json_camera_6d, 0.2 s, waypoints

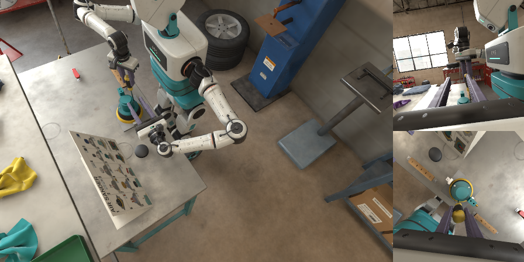R -340 -248 1187, -9 46 88, -92 -38 11, 33. L -271 -124 1055, -55 -78 29, 83 -47 32, 48. Base. Camera 1203, 8 -46 -88
{"right": {"position": [-0.340, -0.248, 1.187], "rotation": [-0.389, 0.800, -0.456, -0.917, -0.382, 0.112], "gripper": 0.033}, "left": {"position": [-0.271, -0.124, 1.055], "rotation": [0.117, -0.415, -0.902, 0.825, -0.465, 0.320], "gripper": 0.048}, "base": [0.000, 0.000, 0.000]}

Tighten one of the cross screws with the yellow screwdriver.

{"right": {"position": [-0.340, -0.248, 1.188], "rotation": [-0.378, 0.804, -0.458, -0.922, -0.374, 0.105], "gripper": 0.000}, "left": {"position": [-0.271, -0.125, 1.055], "rotation": [0.117, -0.415, -0.902, 0.825, -0.465, 0.321], "gripper": 0.048}, "base": [0.000, 0.000, 0.000]}
